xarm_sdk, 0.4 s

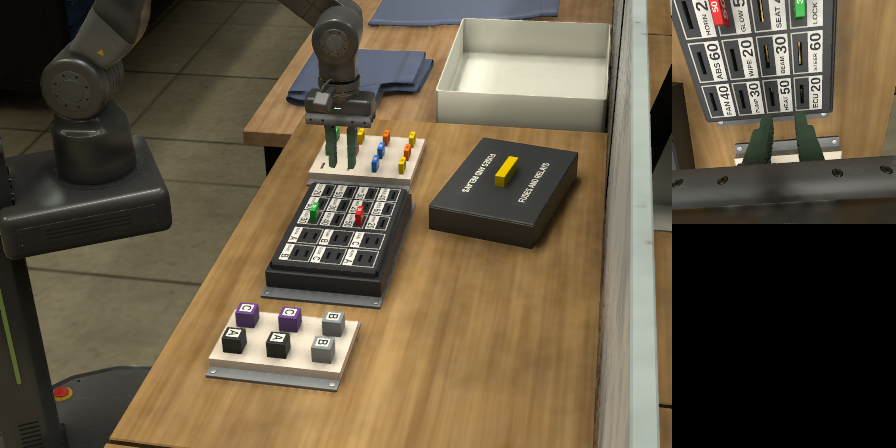R 450 -272 105, 0 0 -100, -85 52 0, 22. Base. Camera -72 -1904 963, 26 83 -50, 95 -32 -4
arm.set_servo_cartesian([449.7, -272.3, 104.6, -180.0, -0.2, -121.6])
arm.set_gripper_position(168)
base.move(0.0, 0.0, 0.0)

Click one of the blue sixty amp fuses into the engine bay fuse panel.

arm.set_servo_cartesian([516.2, -202.1, 95.3, -180.0, 0.1, -121.6])
